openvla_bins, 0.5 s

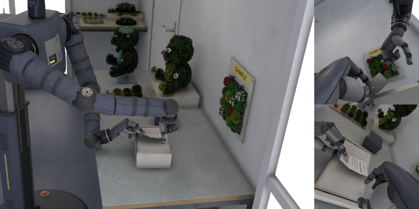R 27 140 1740, -7 89 45, 9 -44 89, 19, tips 15 23 125, 15 71 126, 6 43 75, -10 40 66, -21 39 59. L -69 125 1829, 94 29 16, -32 92 23, 0, tips 19 -42 123, 17 -52 124, 7 -45 62, -10 -43 56, -22 -42 51. Base. Camera 1038, 7 -89 -45

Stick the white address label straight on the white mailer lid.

128 128 128 128 128 128 52 128 128 128 128 128 128 128 128 128 128 128 128 128 128 128 128 127 128 173 142 137 0 127 128 128 128 129 127 128 128 128 128 128 128 128 128 128 128 128 128
